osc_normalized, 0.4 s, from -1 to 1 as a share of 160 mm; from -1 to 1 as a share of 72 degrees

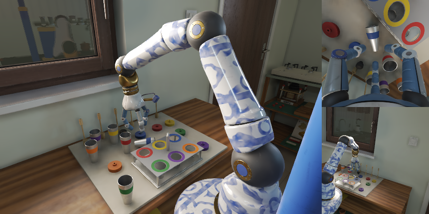R 520 26 112, -10 -10 -99, -22 97 -8, 51, tips 0 -34 147, 29 16 147, -29 16 147. Base. Camera -76 410 522, 69 -59 -42, -65 -76 0

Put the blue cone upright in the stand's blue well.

[0.040, 0.049, -0.161, -0.011, 0.018, 0.104, 0.29, 0.000, 0.000, 0.000, 0.000, 0.000, 0.000, 0.000, 0.000, 0.000, 0.000, 0.000, 0.000]
